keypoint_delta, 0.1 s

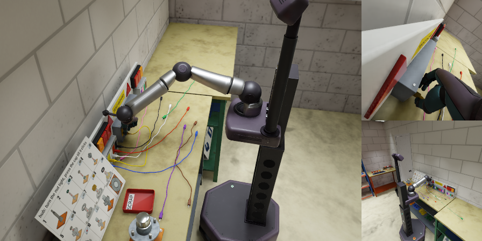R -293 1139 1351, -13 99 2, 13 0 99, 24, tips 14 27 125, 23 66 125, 6 66 125, -10 41 61, -22 39 57. Base. Camera 2070, 0 62 78, 100 0 0

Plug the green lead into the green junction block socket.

R541478530505500500494500491t500501500i500499500m500499500r500500502l501500502 B500500500
